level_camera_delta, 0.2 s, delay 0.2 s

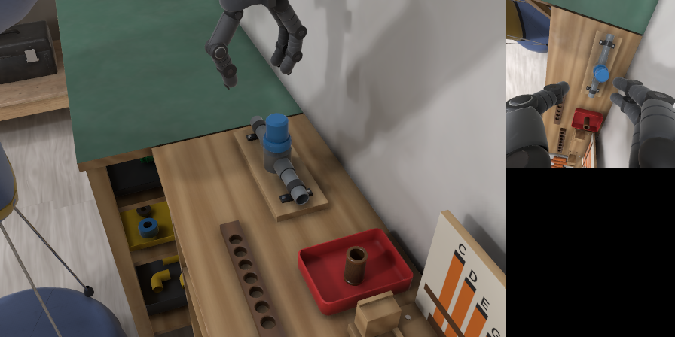R -9 446 766, 0 100 0, 86 0 51, 75, tips 0 -50 176, 15 48 178, -15 48 178. Camera 1466, -2 66 75, 100 3 0

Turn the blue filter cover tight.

done
